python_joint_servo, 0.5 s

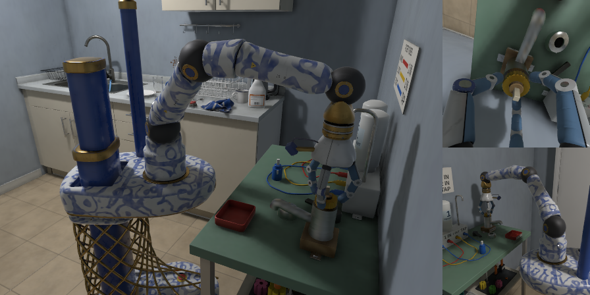R joints 61 42 42 68 -27 79 -77, 494 -338 133, 0 0 -100, 57 82 0, 52, tips 0 -34 145, 30 17 146, -29 17 146. Torso joints 481. Base. Camera 259 -934 501, -1 92 -39, 100 1 1
arm.servo_j([1.070, 0.732, 0.737, 1.194, -0.469, 1.383, -1.348])
arm.gripper.move(0.052)
arm.move_thumb(0.000, -0.034, 0.145)
arm.move_index(0.030, 0.017, 0.146)
arm.move_middle(-0.029, 0.017, 0.146)
torso.move(0.481)
base.move(0.000, 0.000, 0.000)

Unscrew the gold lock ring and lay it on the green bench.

arm.servo_j([0.959, 0.679, 0.517, 1.197, -0.321, 1.345, -0.351])
arm.gripper.move(0.055)
arm.move_thumb(0.000, -0.036, 0.146)
arm.move_index(0.031, 0.018, 0.147)
arm.move_middle(-0.031, 0.017, 0.147)
